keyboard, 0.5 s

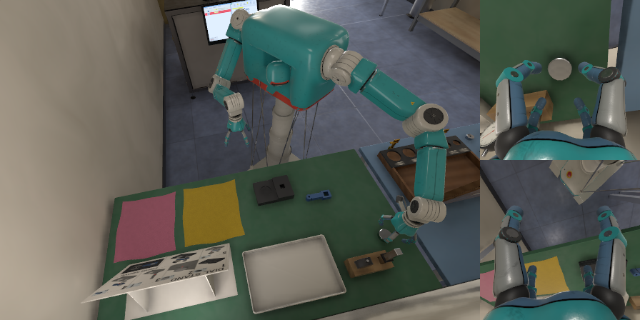R -69 831 737, 0 100 0, 64 0 -76, 126, tips 0 -73 123, 72 0 123, 0 72 123, -72 0 123. L 526 906 282, -1 100 0, 75 1 66, 74, tips 0 44 123, 44 0 123, 0 -43 123, -44 0 123. Base. Camera 980, -6 81 58, 100 7 0

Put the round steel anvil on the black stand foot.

L> f40 w3 j1 x14 thumb 0 -8 0 index -8 0 0 middle 0 8 0 ring 8 0 0
